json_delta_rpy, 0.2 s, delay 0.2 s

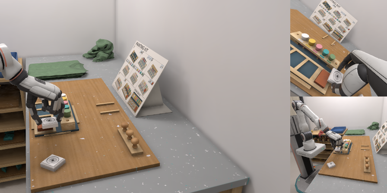R 517 -24 888, 1 0 -100, 96 26 0, 31, tips 21 33 177, 22 106 178, 9 64 90, -15 60 80, -31 60 73. Base. Camera 733 -1030 1416, 14 91 -40, 99 -14 4

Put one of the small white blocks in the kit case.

{"arm": {"position": {"x": -14.5, "y": 43.1, "z": -0.8}, "rotation": {"roll": 0.0, "pitch": 0.0, "yaw": -0.8}, "grip": 0.11}}
